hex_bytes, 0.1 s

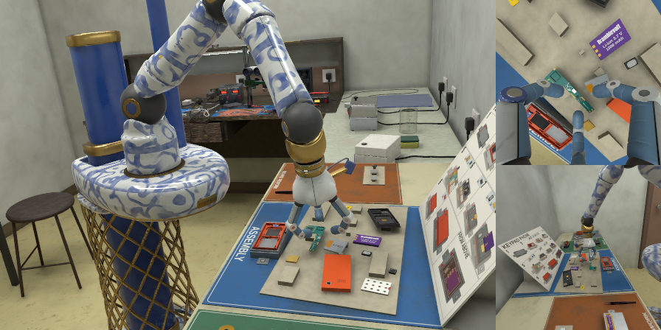R 113 434 808, 12 98 18, -8 19 -98, 46, tips 0 -32 133, 27 16 133, -27 15 133. Base. Camera 474, -3 32 95, 100 10 0

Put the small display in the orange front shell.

85483D81D839823762AD1800800800800800800800800800800800800
